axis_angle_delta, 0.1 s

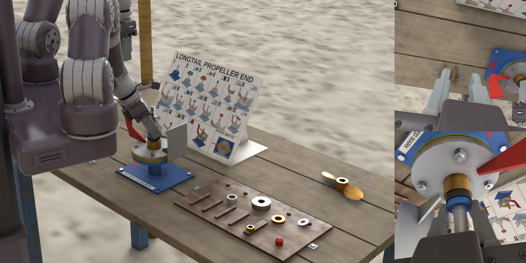R 380 152 145, 49 -13 -86, 26 97 0, 34. L 399 413 308, 0 0 -100, 26 -97 0, 30. Base. Camera -368 -1420 945, 45 79 -42, 87 -50 0

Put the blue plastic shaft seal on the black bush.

right position: 0.1 -0.1 -0.9; rotation: 0.12 0.28 0.95 1.6; gripper: 2.4
left position: 0.1 0.1 0.0; rotation: -0.31 0.95 0.08 0.1
base: 0.0 0.0 0.0
